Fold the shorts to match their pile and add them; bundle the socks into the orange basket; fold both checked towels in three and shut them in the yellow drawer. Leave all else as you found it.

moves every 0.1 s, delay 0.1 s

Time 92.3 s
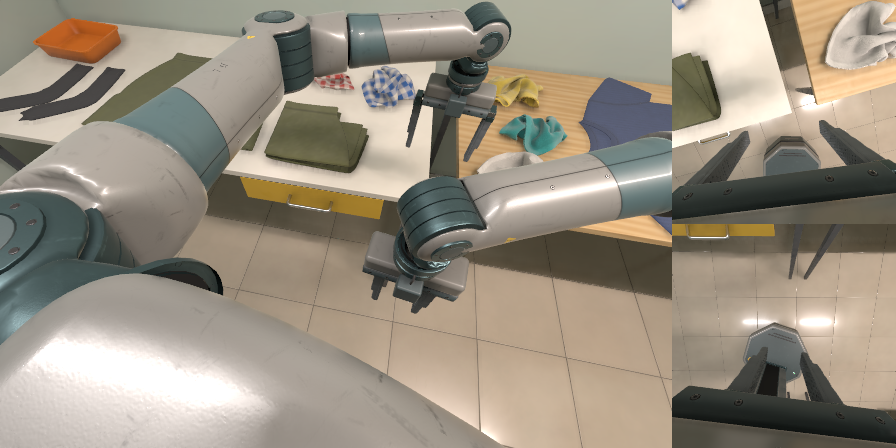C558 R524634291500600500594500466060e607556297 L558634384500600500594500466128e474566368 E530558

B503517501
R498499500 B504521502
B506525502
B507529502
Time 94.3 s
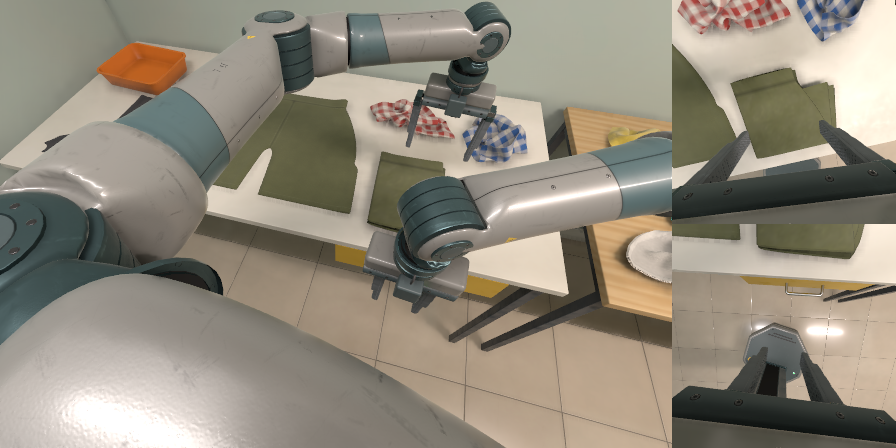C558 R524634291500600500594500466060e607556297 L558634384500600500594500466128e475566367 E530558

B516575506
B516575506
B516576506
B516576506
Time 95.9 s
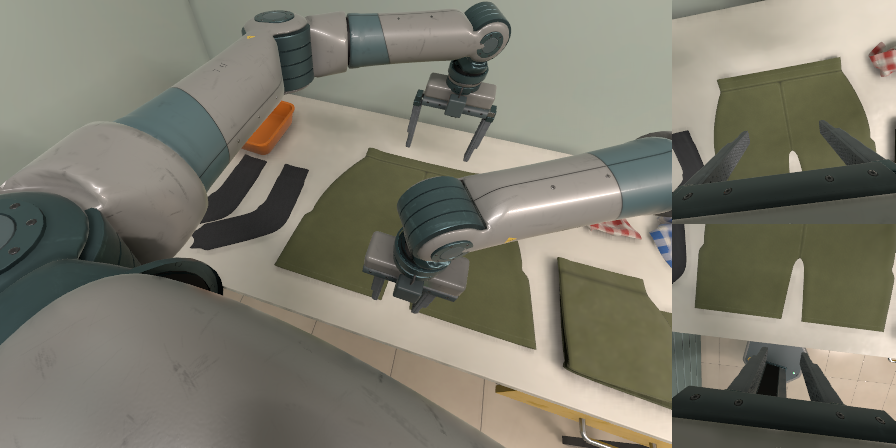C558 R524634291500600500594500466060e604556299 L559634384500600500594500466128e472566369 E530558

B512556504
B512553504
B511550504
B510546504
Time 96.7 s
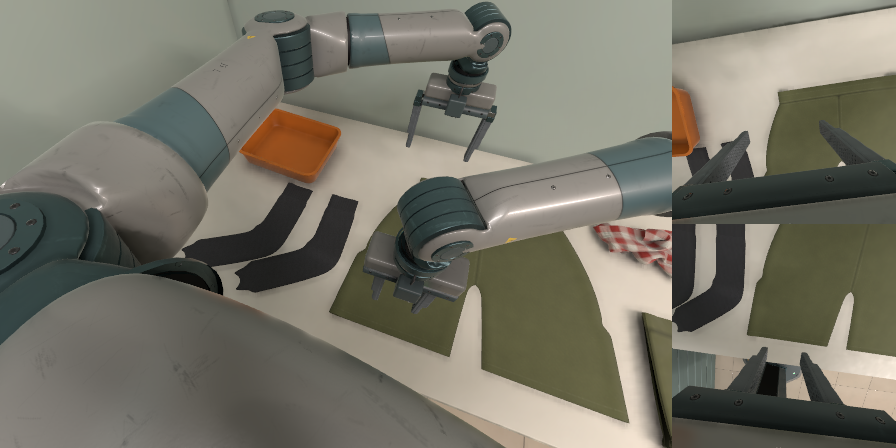C558 R524634291500600500594500466060e607556296 L559634384500600500594500466128e475566367 E530558

B506527502
B505523501
B504519501
B503514502
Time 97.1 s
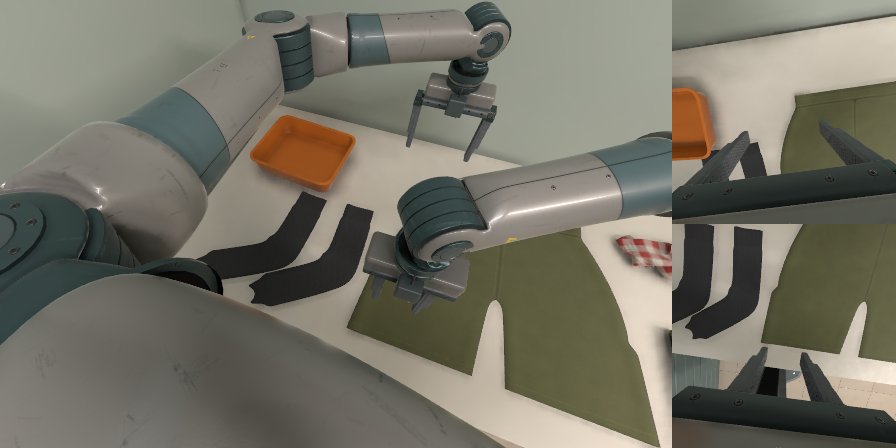C558 R524634291500600500594500466060e607556297 L559634384500600500594500466128e474566367 E530558

B502510501
hold
hold
hold
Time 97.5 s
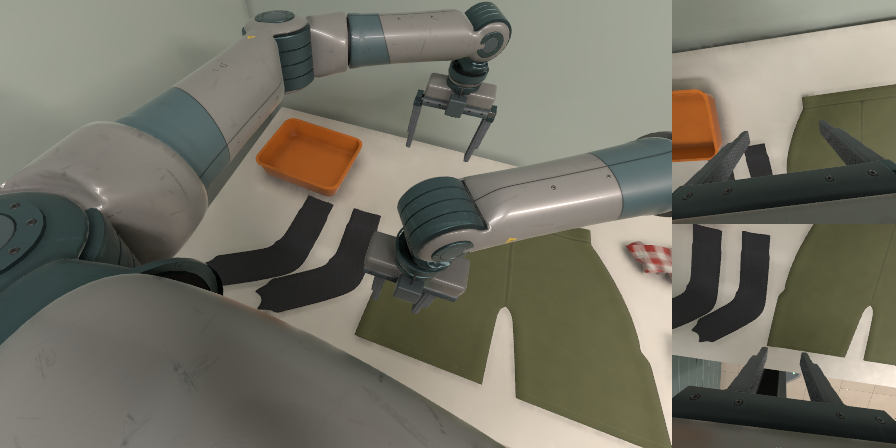C558 R524634291500600500594500466060e608556296 L559634384500600500594500466128e475566367 E530558

hold
hold
hold
E498500
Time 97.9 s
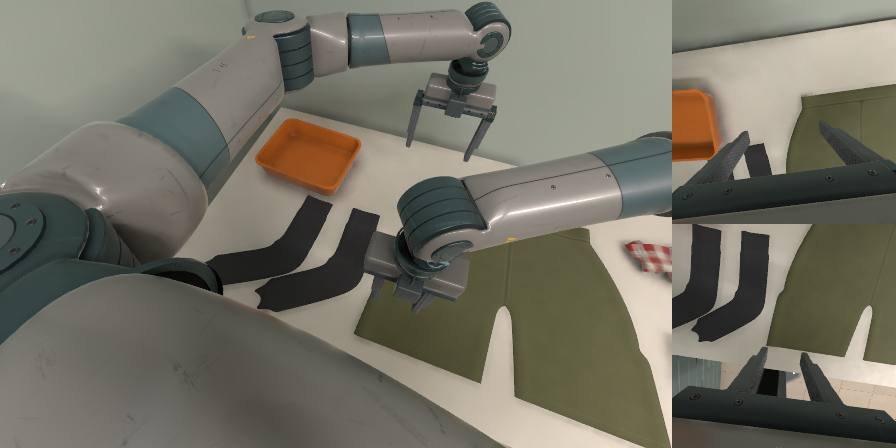C558 R524634291500600500594500466060e607556297 L558634384500600500594500466128e475566367 E530558

E484500
E456500
E422500
E394500
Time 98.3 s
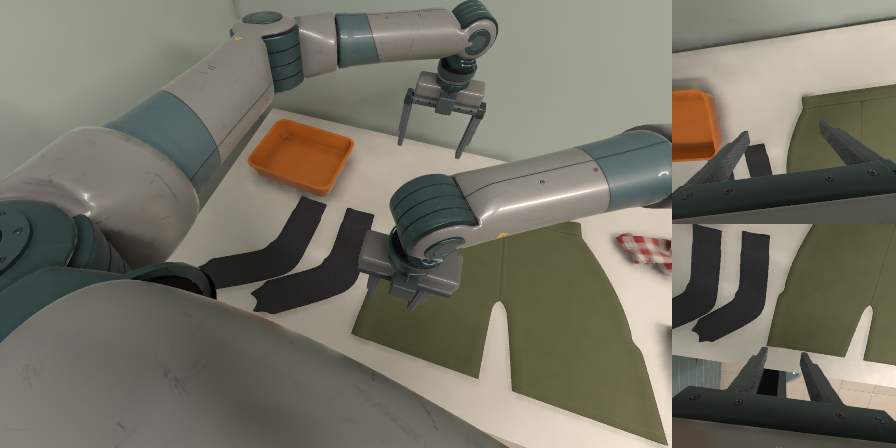C558 R518634293500600500597500475060e600556307 L544634389500600500597500475128e462566365 E525558

E382500
E388500
E412500
hold
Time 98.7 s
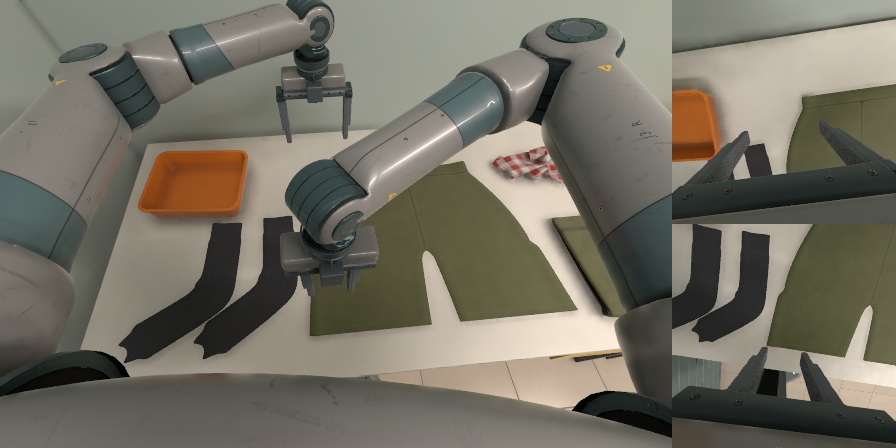C558 R488634296500600500598500522060e555556345 L467634393500600500598500522128e406566334 E498558

hold
hold
hold
hold
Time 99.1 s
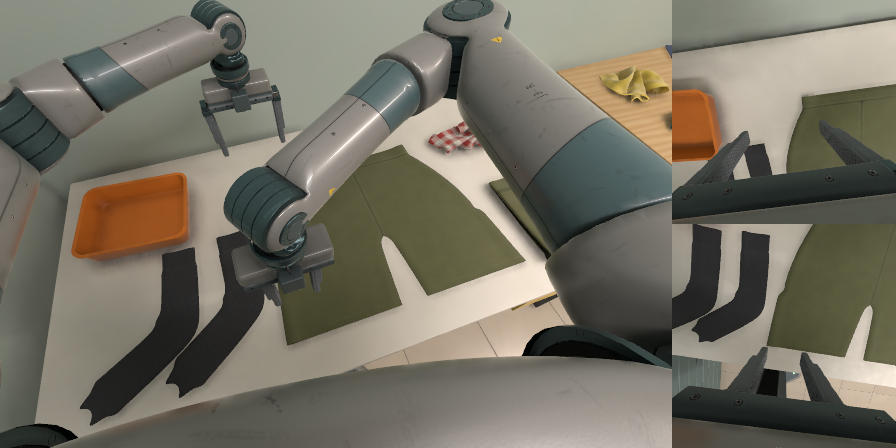C558 R480634294500600500594500535060e540556352 L447634387500600500594500534128e393566321 E490558

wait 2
R501503498 L508502501500500500494
R500507497 L515506504500500500481
R500514496 L525513508
R500519495500501500497 L531518511500501500484
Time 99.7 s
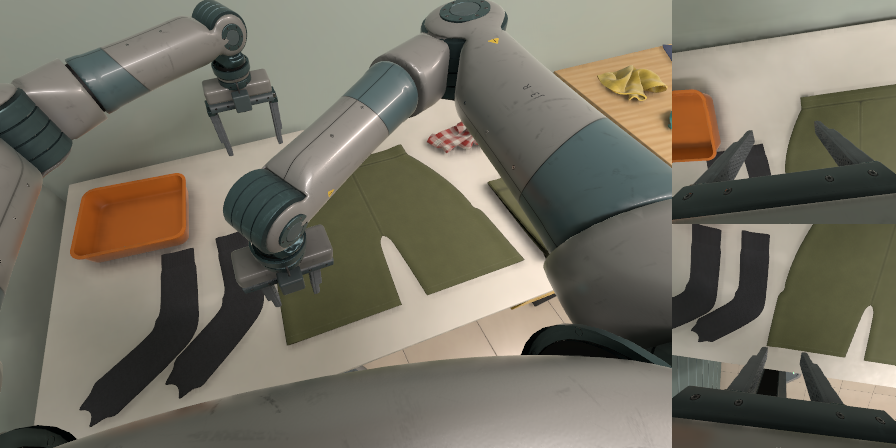C558 R480635294500600501594500535060e539558352 L450635388500600500594500534109e397567323 E490558

R500525494 L536525513
R499529494 L538529513501501500483
R499533494 L535532512
R499535494 L531533511501500501484
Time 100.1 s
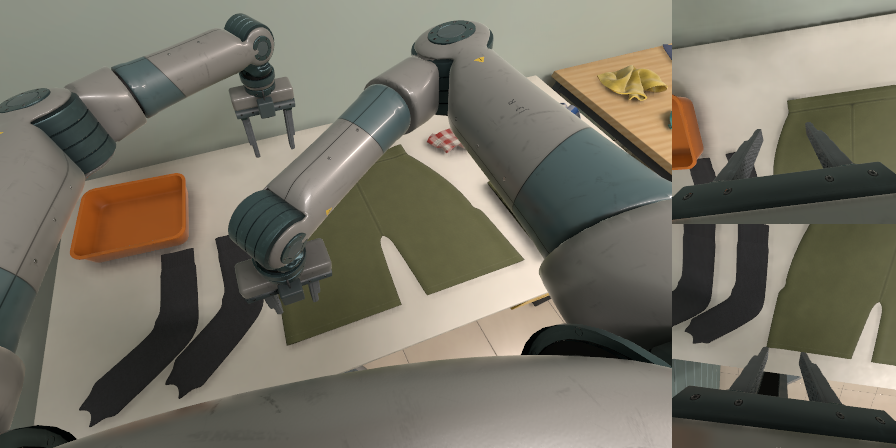C558 R479644292500600500594500534057e538566350 L461644393500600499594500533076e411572326 E490558

R499536494 L525535509
R500538495500501500500 L520537507501500500496
R500539497 L515540504e530518500
R500541497 L510540502
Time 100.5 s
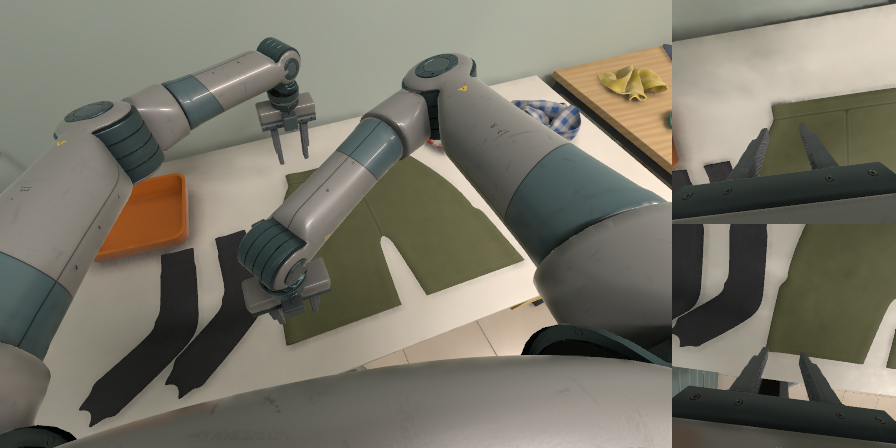C558 R479657291500600500594500533057e537576348 L470657397500600499594500533056e423579327 E490558

R499540498 L506540501
R500539498 L504538500
R500532499 L502532500
R500525499 L502524499
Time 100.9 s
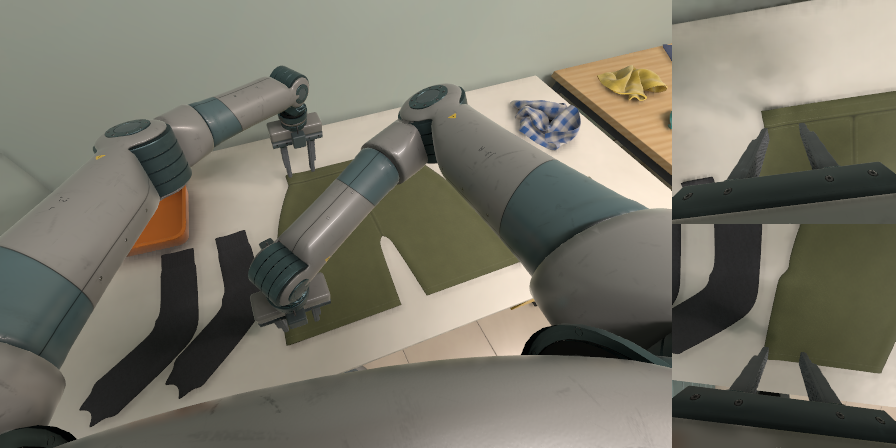C558 R478670290500600500594500533057e538584346 L472670397500600500594500533056e428584326 E490558

R500514499 L500514499
hold
R500501499
hold
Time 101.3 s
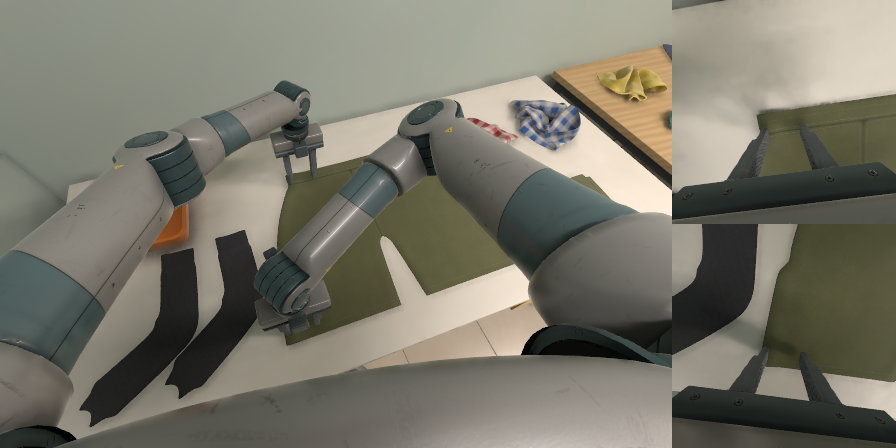C558 R478677290500600500594500533057e539588345 L472677398500600500594500533056e432587325 E490558

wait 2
R500500499 L500499498
R500501499 L500500498
R500502499 L500501498
R500502499
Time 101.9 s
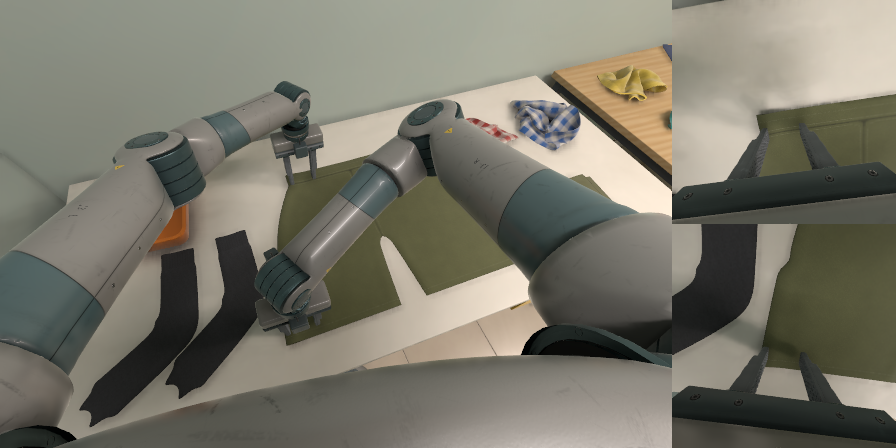C558 R478677290500600500594500533057e539589344 L472677398500600500594500533056e432588325 E490558

R500502499 L501500498
R500502499 L500500498
R500502499 L500501498
R500502499 L500501498
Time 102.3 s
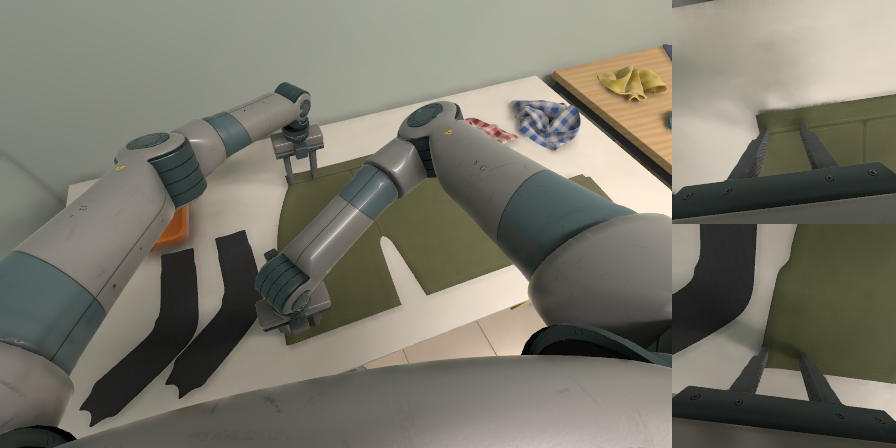C558 R478678290500600500594500533057e539589344 L472678398500600500594500533056e432588325 E490558

hold
L500500499
hold
hold
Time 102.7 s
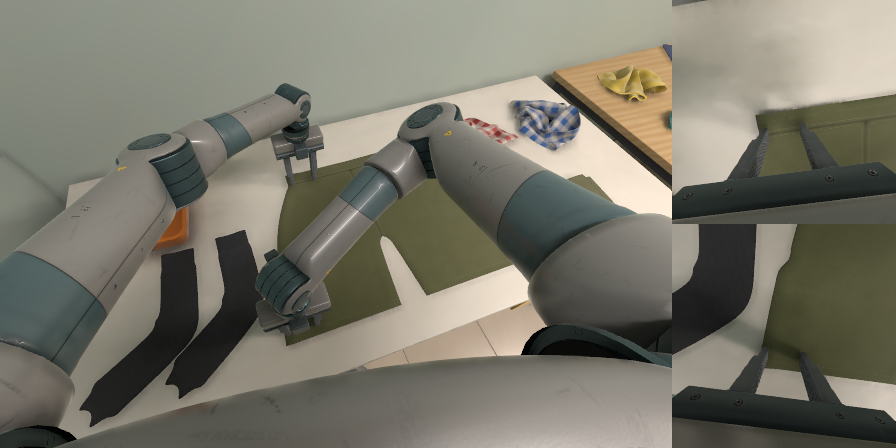C558 R478679290500600500594500533057e539590344 L472678398500600500594500533056e433588325 E490558

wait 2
R501500499 L500500498
R501501499 L500501498
R500502499 L500502498
R500502499 L500502498
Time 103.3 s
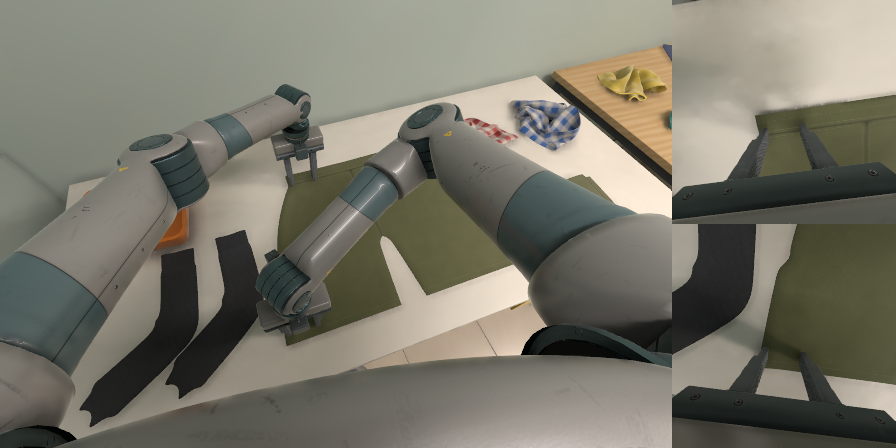C558 R479679290500600500594500533057e539590344 L472679398500600500594500533056e433589325 E490558

R500502499 L500502498
R500502499 L500502499
R500502499 L500502499
R500502499500500500497 L500502498
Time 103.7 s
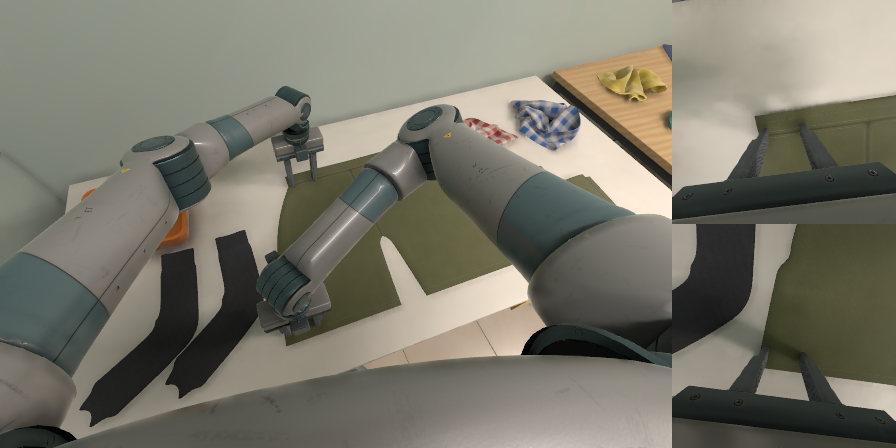C558 R479680290500600500594500533057e539591344 L472680398500600500594500533056e434589325 E490558

hold
hold
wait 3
R500501499500500500503
hold
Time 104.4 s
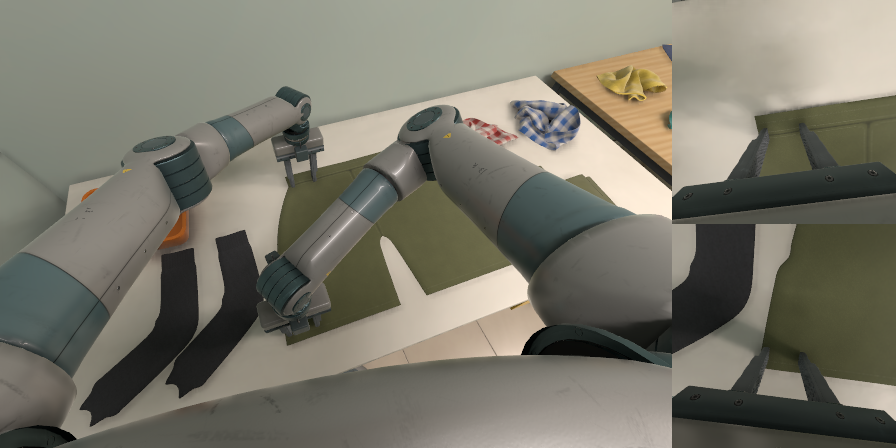C558 R478680291500600500594500533057e539591344 L472680398500600500594500533056e434589325 E490558

hold
R500501499500500500497
hold
hold
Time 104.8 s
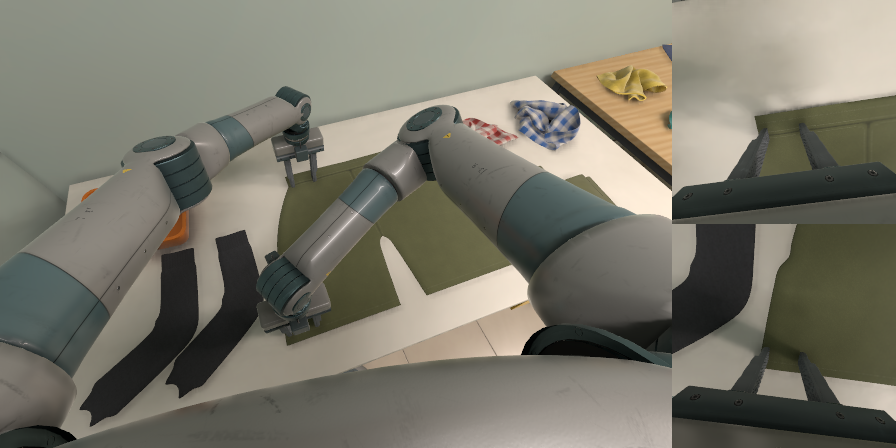C558 R478680290500600500594500533054e539591344 L472680398500600500594500533056e434589325 E490558

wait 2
R501501500499500500495 L500501499500500500493
R502501500 L502501499
R504501501500500500493 L503501500500500500493
R505501501 L505501500
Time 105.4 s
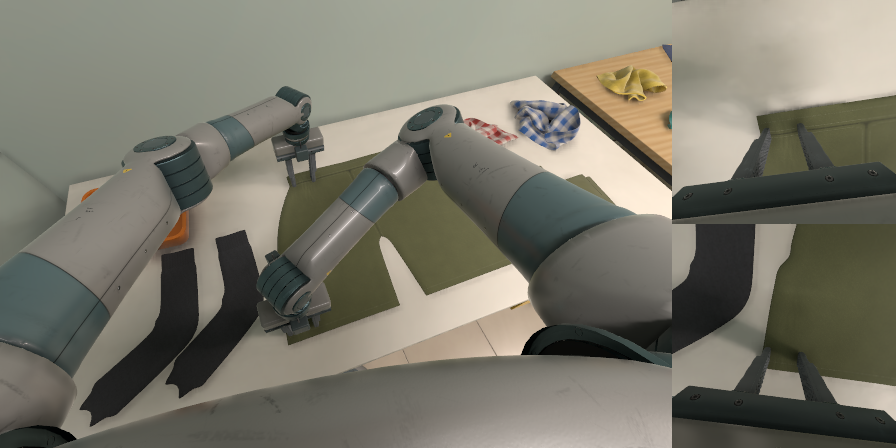C558 R479680291500600500594500533042e540590344 L473680398500600500594500533042e435589325 E490558

R505502501500500500493 L505501500500500500492
R506502501 L506502500
R506502501500500500493 L505502500500500500493
R506501501 L505501500
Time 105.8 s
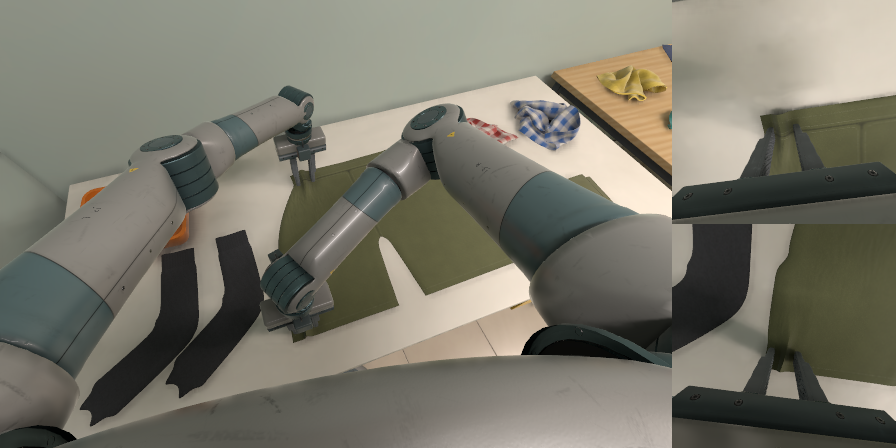C558 R480680291500600500594500533028e542590345 L474680399500600500594500533027e438589325 E490558

R505501500500500500493 L505501500500501500493
R505502500 L505501500
R505502500500500500492 L505502500500500500493
R506502501 L505502500
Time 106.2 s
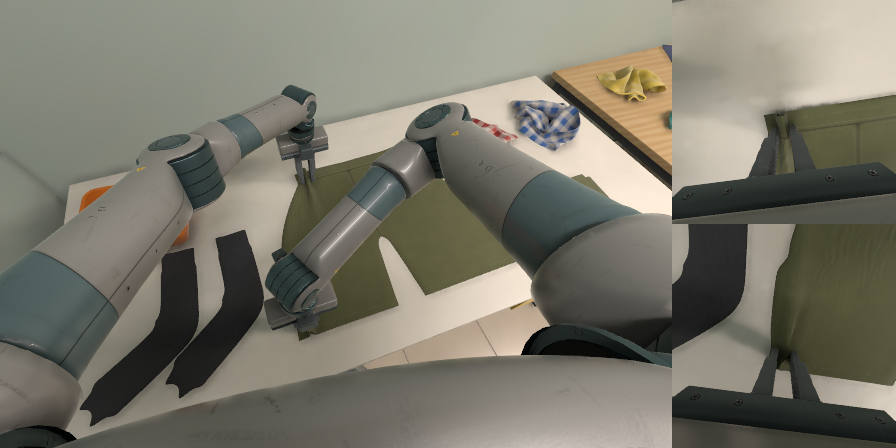C558 R481680292500600500594500533022e543590345 L476680399500600500594500533021e440588325 E490558

R506502501500500500494 L505501500501500500495
R506502501 L505501500
R506502500 L505501500500500500495
R506502500 L505502500500500500495
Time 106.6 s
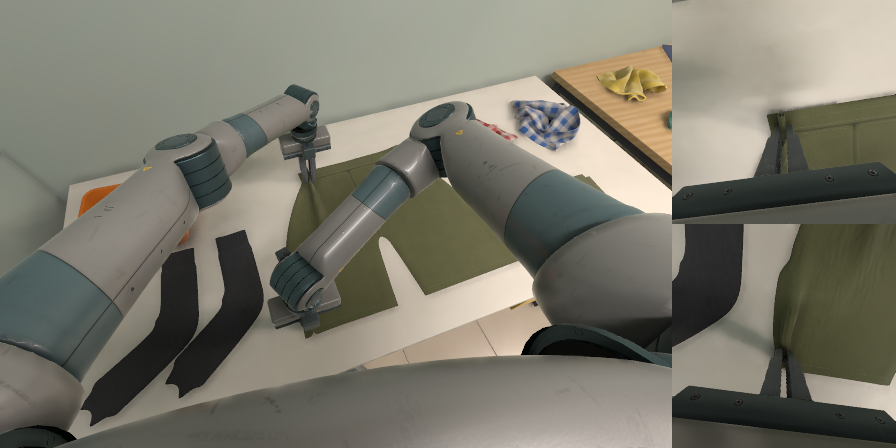C558 R483680293499600500594500533008e545590345 L477680400500600500594500533008e443588325 E490558

R505502500 L505502500
L503501499
R502501499 L502501499
hold
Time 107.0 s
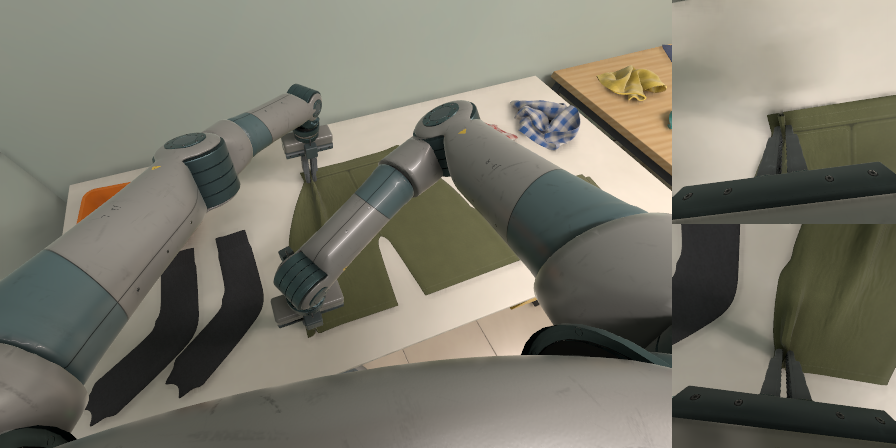C558 R484680293499600500594501533008e546590346 L478680400499600500594501533008e446588326 E490558

R502502499
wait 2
R502496499 L501498498
R503490499499501499500 L501494498
R504480499 L502489499
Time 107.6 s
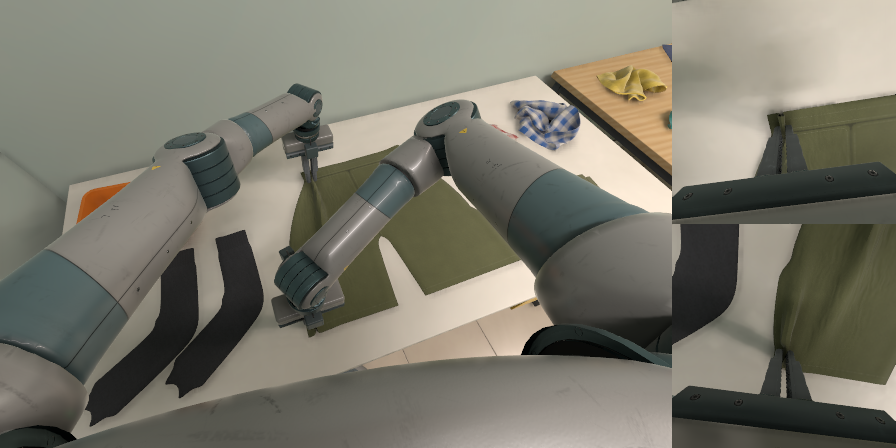C558 R485680293500600500594500533008e546589346 L478680400499600500594501533008e446588325 E490558

R506473500 L502484499
R508466501500500499495 L503480499501500499500
R511464502 L503479498502500500500
R513463503 L504480499503500500500
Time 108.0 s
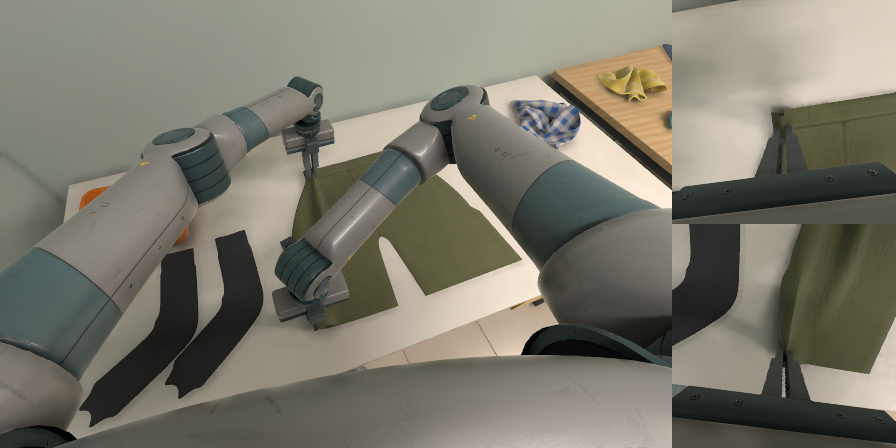C558 R487669293500600500594500533005e548582348 L479674400500600501594500533007e440586326 E490558

R516464504 L506482500505500501500
R519465506 L506484501506500502500
R521467507 L508485501507500502500
R523470507 L508487501506500502500
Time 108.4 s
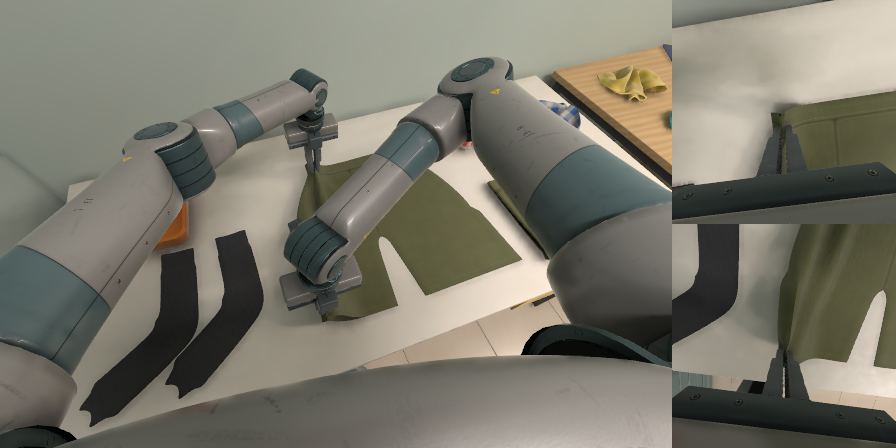C558 R493658295501600500594500533005e552575350 L482669400498600506594500533007e437584326 E490558

R522473507 L507489500506500502500
R519479506 L507492500
R515484504 L505494500503500501500
R508491502 L503496500502500501500
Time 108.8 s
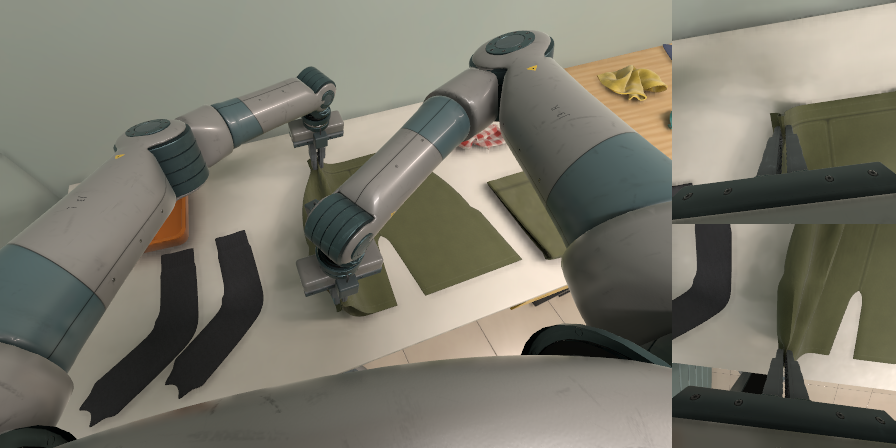C558 R500649298500600500594500533005e562565352 L484666401496599512594500533007e434583327 E490558

hold
hold
hold
hold
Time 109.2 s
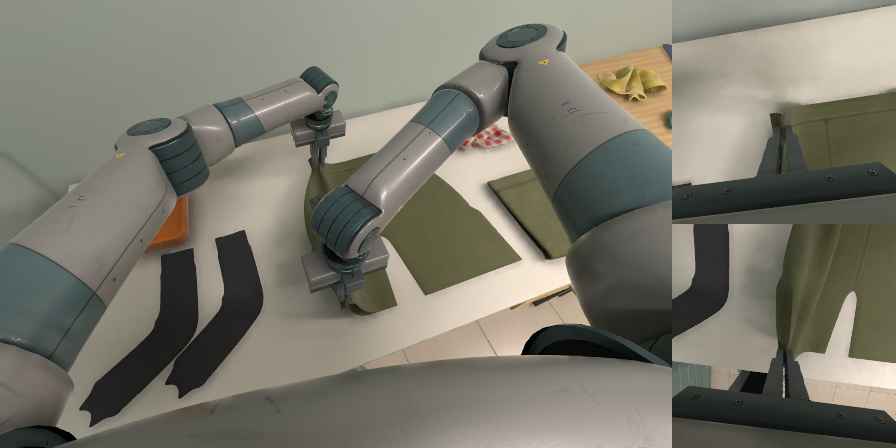C558 R501648298501600500594499533005e563564352 L485665401495599513594500533007e435583327 E490558

hold
L499498498
R499499498
hold
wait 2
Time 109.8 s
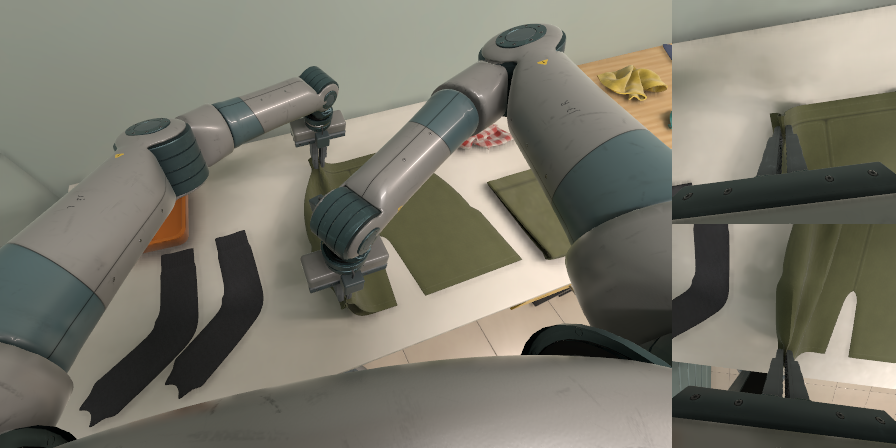C558 R501648298501600500594499533005e563564352 L485665401495599513594500533007e434583327 E490558

L499499499 B500499500
B500494502
B500484505
R501500499 B501471508
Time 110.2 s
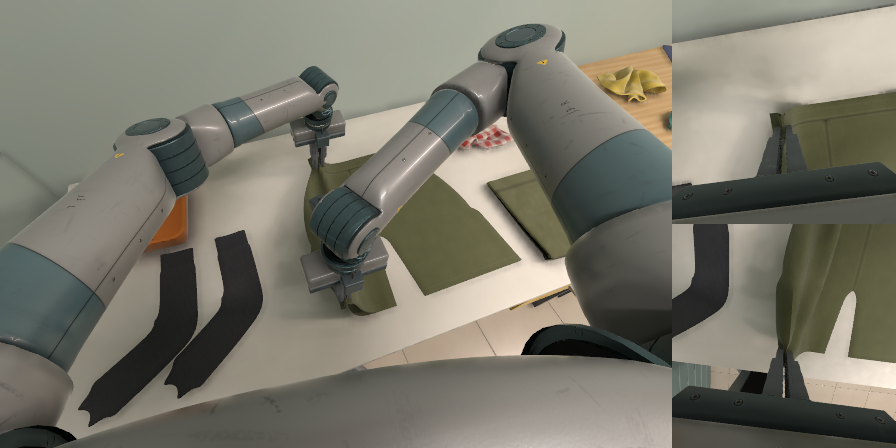C558 R502648298501600500594499533005e565564352 L485665401496599514594500533007e436583327 E490558

B502459511
B502450514
B502443517
B502437518
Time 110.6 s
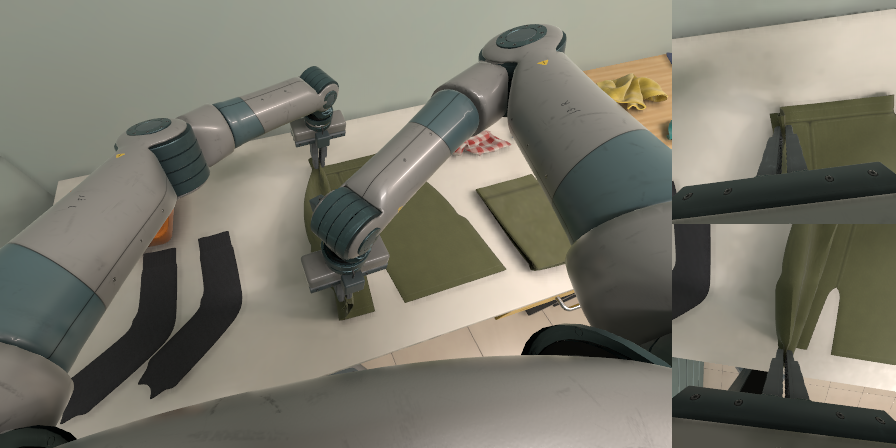C558 R502648298501600500594499533005e562564351 L485665401496599513594500533007e433583327 E490558

B503434519
B503433520
B503435519
B503438518
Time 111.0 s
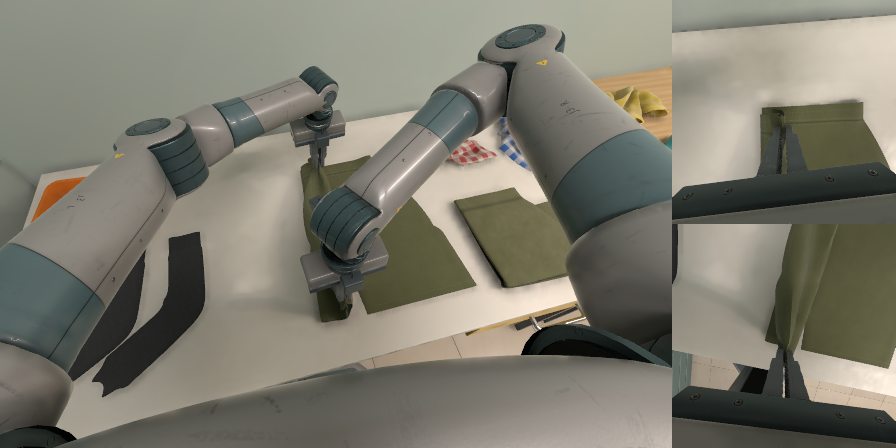C558 R501648298501600500594499533004e563564352 L484665401495599513594500533007e434583327 E490558

B502444516
B502452514
B501462511
B501473508
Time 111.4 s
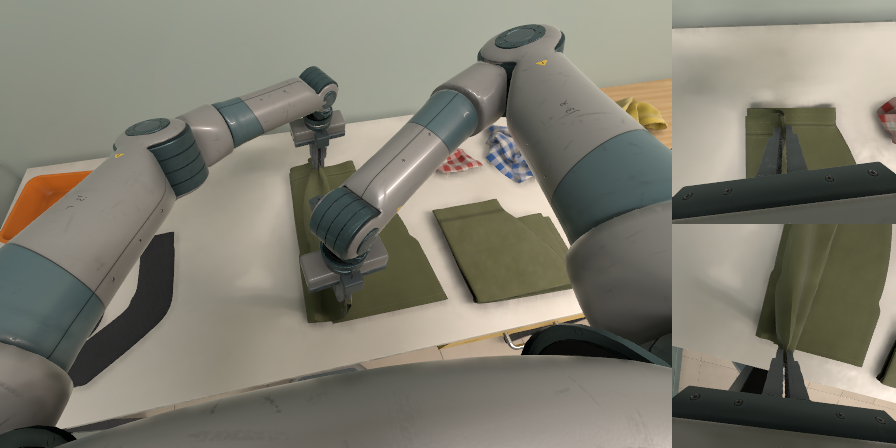C558 R500648298500600500595500533004e561564352 L484665401495599513594500533007e432583327 E490558

B500485505
hold
hold
hold
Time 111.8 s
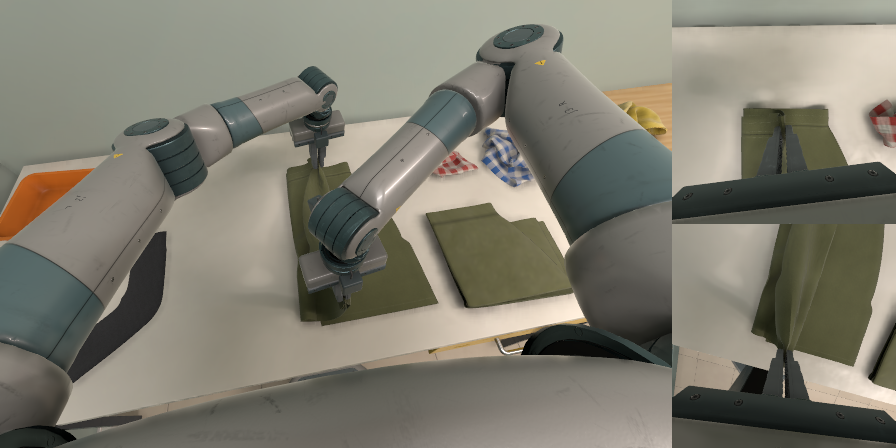C558 R500648298501600500595500533004e562564352 L484665401495599513594500533007e433583327 E490558

hold
hold
hold
hold
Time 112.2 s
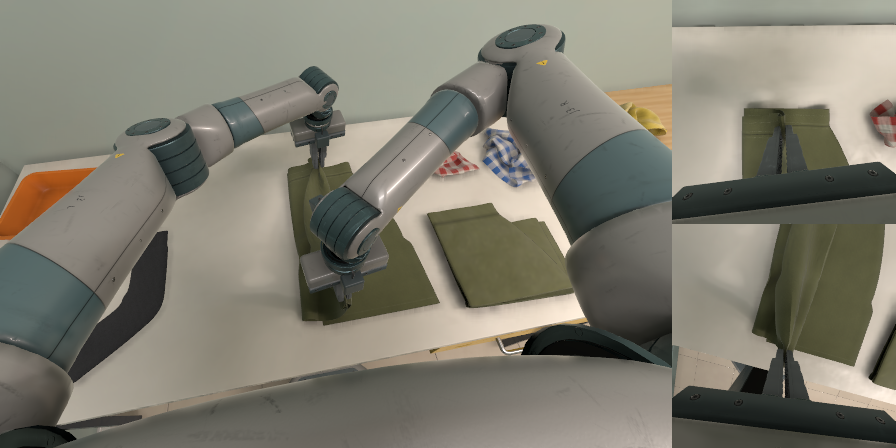C558 R501648298501600500595499533004e563564352 L484665401495599513594500533007e434583327 E490558

hold
hold
E505501
E521504
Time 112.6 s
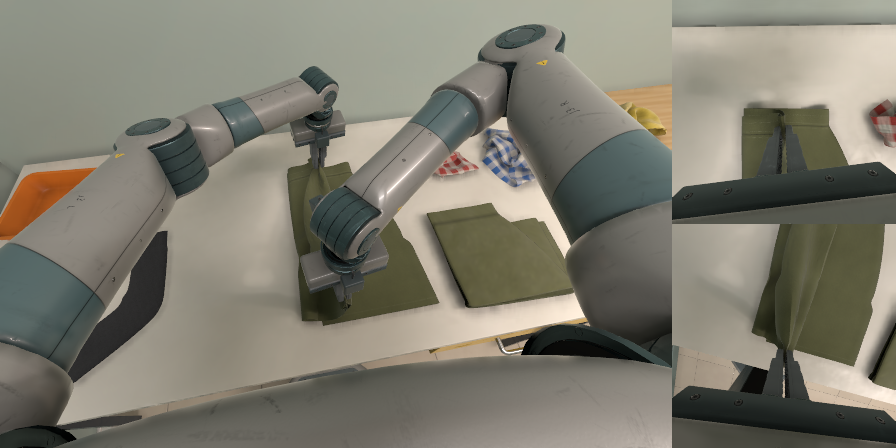C558 R501648298501600500595499533004e563564352 L485665401495599513594500533007e434583327 E490558

E538507
E543508
hold
hold
